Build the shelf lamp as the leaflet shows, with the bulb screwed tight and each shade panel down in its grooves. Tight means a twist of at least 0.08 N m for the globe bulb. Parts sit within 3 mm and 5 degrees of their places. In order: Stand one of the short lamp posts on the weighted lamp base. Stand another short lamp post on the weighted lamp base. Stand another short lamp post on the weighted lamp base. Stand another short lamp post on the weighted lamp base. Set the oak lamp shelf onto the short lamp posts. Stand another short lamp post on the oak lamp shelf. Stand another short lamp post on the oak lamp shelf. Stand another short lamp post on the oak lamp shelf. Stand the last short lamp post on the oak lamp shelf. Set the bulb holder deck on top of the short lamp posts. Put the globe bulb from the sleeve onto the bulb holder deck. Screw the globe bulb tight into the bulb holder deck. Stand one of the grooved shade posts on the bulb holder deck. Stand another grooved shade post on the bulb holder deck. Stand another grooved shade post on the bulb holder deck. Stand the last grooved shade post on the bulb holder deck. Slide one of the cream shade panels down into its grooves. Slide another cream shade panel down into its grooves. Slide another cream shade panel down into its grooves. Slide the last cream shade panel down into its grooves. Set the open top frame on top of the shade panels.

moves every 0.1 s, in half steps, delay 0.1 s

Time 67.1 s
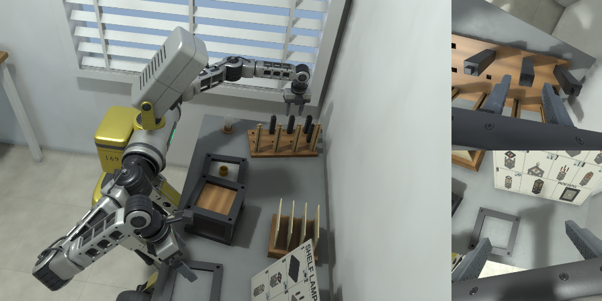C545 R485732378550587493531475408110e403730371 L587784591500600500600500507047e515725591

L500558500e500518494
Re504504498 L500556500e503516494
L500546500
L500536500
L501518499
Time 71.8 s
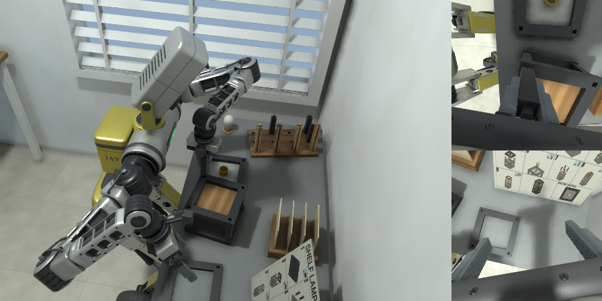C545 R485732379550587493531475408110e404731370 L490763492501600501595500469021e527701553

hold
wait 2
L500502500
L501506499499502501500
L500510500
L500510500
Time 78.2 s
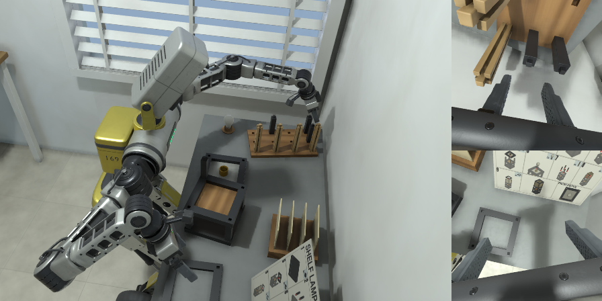C545 R485732379550587493531475408110e404731370 L608774578542591503493500600046e514723591

L500558500
L500548500
L500536500
L500518500
hold
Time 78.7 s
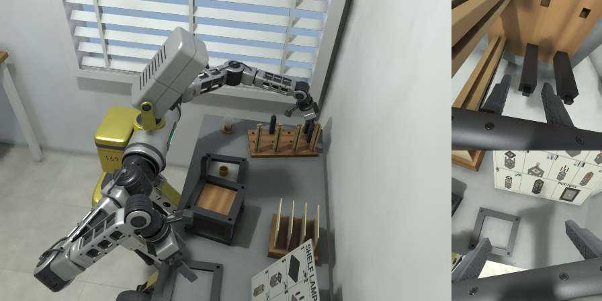C545 R485732378550587493531475408110e404731370 L608788578541591503492500600046e515729590

hold
L499500499500500500460
L500500500500500500460
L500500500500500500472
hold
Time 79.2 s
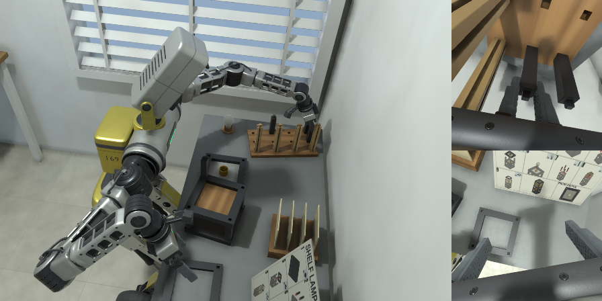C545 R485732378550587493531475408110e404731370 L608789578542591503492500600021e515729590

hold
hold
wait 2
L500480500
L500458500e494476506
L500428500e497462506
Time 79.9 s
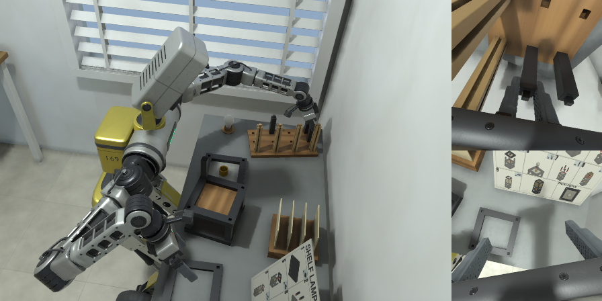C545 R485732379550587493531475408110e404731370 L608784577542591503492500600021e515727590

L499410501
L496396496500502500500
L491394489500506500500
L481396476500514500500
L471402464500522500500
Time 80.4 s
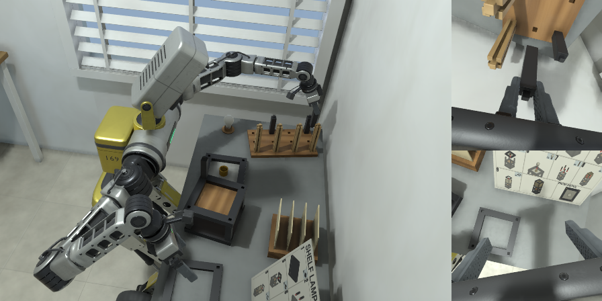C545 R485732378550587493531475408110e404731370 L607761576542591502495500600021e514719592

L459414447500530500500
L449430435500536500500e482472516
L439448425500542500500
L433462420500546500500
L430470414499550501500
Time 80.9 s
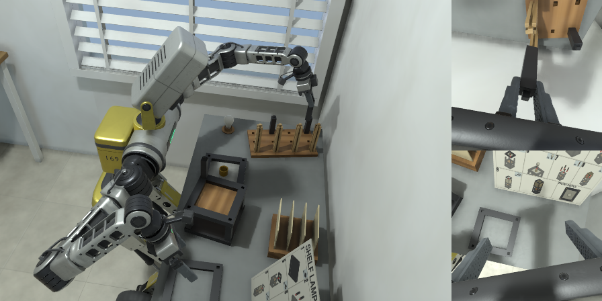C545 R485732378550587493531475408110e404731370 L594741560541590489527500596021e509711596

L428476413500550503500
L427478411501550501500
L427478411500550500500e499490499
L427476411499550501500e503488494
L426476413499550501500e510488487
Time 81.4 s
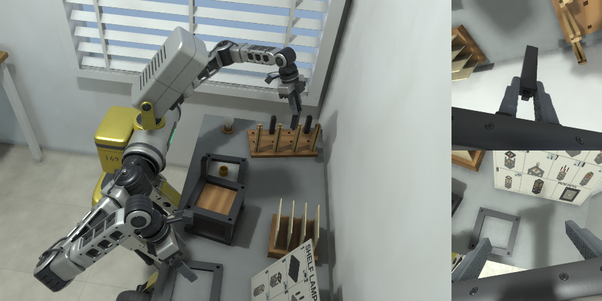C545 R485732379550587493531475408110e404731370 L573734534531591471570499572021e508709597

L426478413499550501500e514490483
L426482413499550501500e518490478
L426488413500550500500e521494475
L424498414500550500500e523494470
L426510416499550501500e525498468
